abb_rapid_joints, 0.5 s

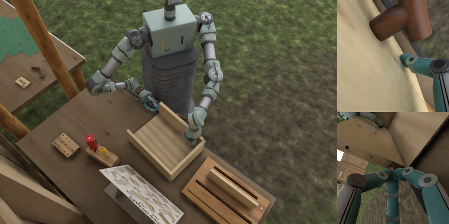R joints 32 58 -121 128 -54 -92 -39, 295 -187 804, 90 40 -17, -15 -7 -99, 1, tips 0 -7 145, 8 5 146, -8 5 146. L joints 75 -9 -84 40 -138 102 132, 585 -62 821, 0 1 -100, -41 91 1, 11, tips 0 19 145, 5 -9 140, -4 -9 140. Torso joints 355. Base. Camera 1101 -432 2141, -48 20 -86, 35 94 2
T_ROB_R: MoveAbsJ [31.6,58.3,-121.3,128.1,-53.7,-91.6,-39.3], vmax, fine, tool0;
T_ROB_R: g_MoveTo 1.1;
T_ROB_R: Set_thumb [0.0,-7.5,145.4];
T_ROB_R: Set_index [7.6,4.8,145.6];
T_ROB_R: Set_middle [-7.8,4.9,146.1];
T_ROB_L: MoveAbsJ [75.3,-9.2,-83.7,40.3,-138.0,102.2,132.3], vmax, fine, tool0;
T_ROB_L: g_MoveTo 10.6;
T_ROB_L: Set_thumb [0.0,19.2,144.9];
T_ROB_L: Set_index [5.3,-9.2,140.3];
T_ROB_L: Set_middle [-4.2,-9.3,139.9];
Set_torso [354.9];
Set_base [0.0,0.0,0.0];

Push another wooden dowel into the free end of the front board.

T_ROB_R: MoveAbsJ [32.9,57.7,-120.4,128.0,-52.2,-90.2,-40.0], vmax, fine, tool0;
T_ROB_R: g_MoveTo 0.0;
T_ROB_R: Set_thumb [0.0,-2.1,142.5];
T_ROB_R: Set_index [-3.4,0.0,139.4];
T_ROB_R: Set_middle [3.2,0.9,140.1];
T_ROB_L: MoveAbsJ [73.8,-9.7,-83.5,38.5,-137.9,100.3,131.7], vmax, fine, tool0;
T_ROB_L: g_MoveTo 42.8;
T_ROB_L: Set_thumb [0.0,-23.9,110.5];
T_ROB_L: Set_index [-28.0,16.6,98.7];
T_ROB_L: Set_middle [28.6,16.3,99.1];
